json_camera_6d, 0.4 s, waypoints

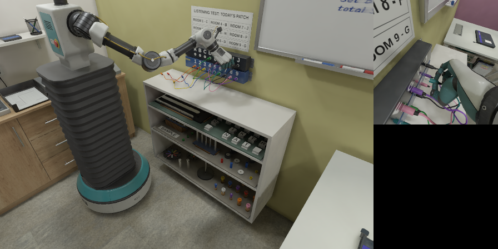R 229 -325 1318, 25 51 82, 74 44 -50, 0, tips 18 35 106, 20 55 108, 7 45 62, -10 44 55, -22 42 50. Base. Camera 1549, -3 -81 -58
{"arm": {"position": [0.229, -0.325, 1.318], "rotation": [0.624, -0.734, 0.269, 0.740, 0.444, -0.505], "gripper": 0.000, "thumb": [0.018, 0.035, 0.106], "index": [0.020, 0.055, 0.108], "middle": [0.007, 0.045, 0.062], "ring": [-0.010, 0.044, 0.055], "little": [-0.022, 0.042, 0.050]}, "base": [0.000, 0.000, 0.000]}

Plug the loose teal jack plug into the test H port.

{"arm": {"position": [0.228, -0.326, 1.318], "rotation": [0.623, -0.734, 0.270, 0.741, 0.443, -0.505], "gripper": 0.000, "thumb": [0.018, 0.044, 0.102], "index": [0.021, 0.046, 0.103], "middle": [0.007, 0.045, 0.062], "ring": [-0.010, 0.043, 0.055], "little": [-0.021, 0.041, 0.051]}, "base": [0.000, 0.000, 0.000]}
